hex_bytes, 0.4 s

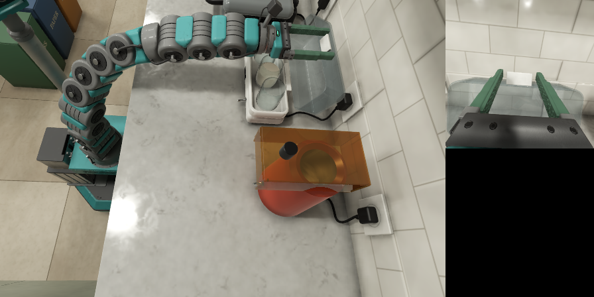R 303 433 464, 100 -3 -1, -1 0 -100, 66. Camera 1570, 10 92 37, 99 -10 0

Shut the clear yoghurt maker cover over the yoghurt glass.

8008008008008008006FC
